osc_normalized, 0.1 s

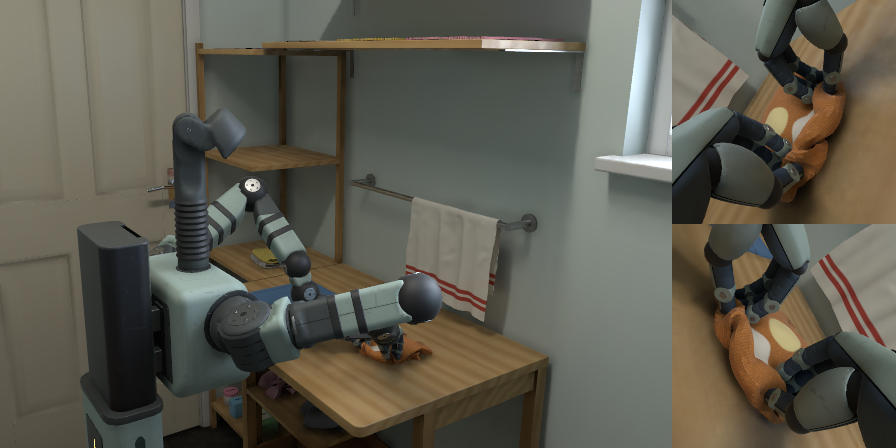R 513 -69 19, 21 14 -97, 78 57 25, 0, tips 14 39 101, 18 52 106, 3 51 106, -11 44 102. L 495 15 21, 24 -10 -96, -89 38 -26, 0, tips 14 -39 101, 18 -51 105, 2 -48 104, -10 -45 102. Base. Camera -437 -1176 726, 56 79 -25, 82 -58 1

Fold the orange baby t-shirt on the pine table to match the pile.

[0.003, -0.001, 0.030, 0.010, -0.006, -0.003, 1.00, 0.000, 0.000, 0.000, 0.000, 0.000, 0.000, 0.000, 0.000, 0.000, 0.000, 0.000, 0.000, 0.004, 0.003, 0.033, -0.003, -0.012, 0.013, 1.00, 0.000, 0.000, 0.000, 0.000, 0.000, 0.000, 0.000, 0.000, 0.000, 0.000, 0.000, 0.000, 0.000, 0.000, 0.000]
